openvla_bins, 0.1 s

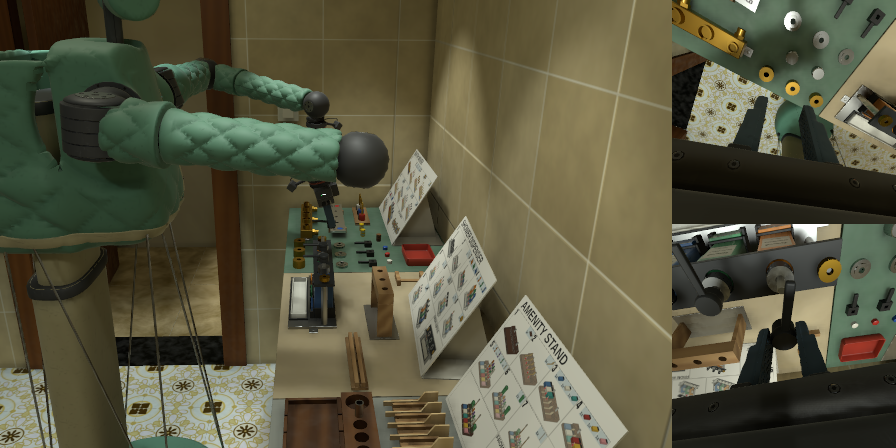R -15 -8 1741, 24 89 38, -13 -35 93, 25. L -67 -200 2013, -1 93 36, 32 34 -88, 35. Base. Camera 835, 1 -94 -35

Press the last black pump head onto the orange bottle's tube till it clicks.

125 133 131 128 120 125 0 128 128 128 128 128 128 81 128 128 128
